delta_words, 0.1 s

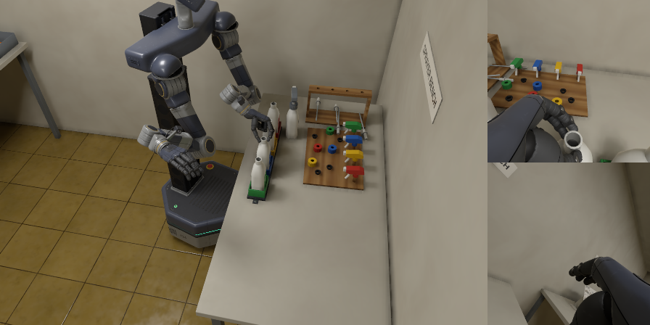R -201 1023 970, 54 65 -54, 46 -76 -46, 96, tips 15 -12 123, 21 106 124, 4 106 125, -13 107 122, -28 104 102. L 56 1146 1285, 12 77 -63, -98 -1 -21, 21, tips 14 -28 124, 24 -64 125, 6 -64 125, -10 -43 56, -22 -42 51. Base. Camera 1331, -2 71 71, 100 3 0

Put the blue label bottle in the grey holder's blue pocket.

R right 0 tipaway 0t500500500r500500500 L down 1 close 14t500499500i500501500m500500500r500500500l500500500 B500500500
